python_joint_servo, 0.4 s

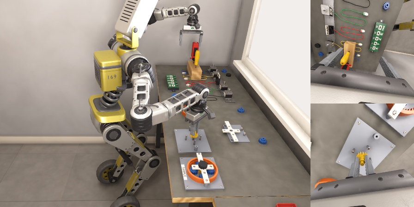R joints 110 118 -104 131 -95 98 -101, 217 -445 58, 0 0 -100, -91 -42 0, 16. L joints 120 23 -99 70 -66 102 -66, 499 129 270, 1 0 -100, -92 39 0, 110. Torso joints 318. Base. Camera -356 -1249 773, 36 78 -51, 92 -39 4
right.servo_j([1.913, 2.062, -1.818, 2.291, -1.657, 1.717, -1.765])
right.gripper.move(0.016)
left.servo_j([2.092, 0.406, -1.724, 1.223, -1.147, 1.785, -1.145])
left.gripper.move(0.110)
torso.move(0.318)
base.move(0.000, 0.000, 0.000)

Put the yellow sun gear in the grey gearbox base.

right.servo_j([1.902, 2.064, -1.837, 2.294, -1.672, 1.692, -1.762])
right.gripper.move(0.000)
